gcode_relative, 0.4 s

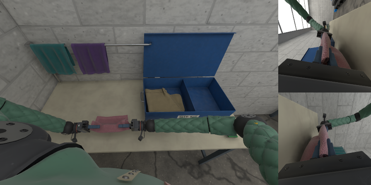R 415 269 108, -37 93 0, -19 -8 98, 16. L 360 405 107, 37 -93 0, 19 8 -98, 16. Base. Head 20 49. Camera 134 34 859, 61 22 -76, 34 -94 0

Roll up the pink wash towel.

T1 G91 G1 X1.2 Y1.4 Z6.5 A6.5 B-15.4 C-0.7 S13.0
T2 G91 G1 X1.2 Y1.8 Z6.4 A6.7 B-15.2 C-1.0 S13.8
